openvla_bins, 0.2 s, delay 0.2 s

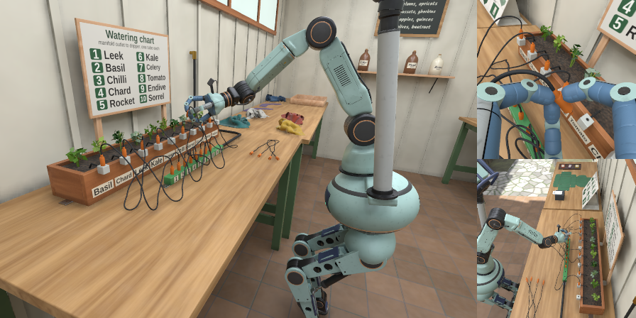R -191 -169 965, -85 39 -36, -41 -7 91, 7, tips 0 -11 130, 12 8 132, -9 0 131. Base. Camera 418, 6 -94 -35

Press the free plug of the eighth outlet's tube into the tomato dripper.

105 133 148 77 157 133 0 128 128 128 128 128 128 128 128 128 128 128 128
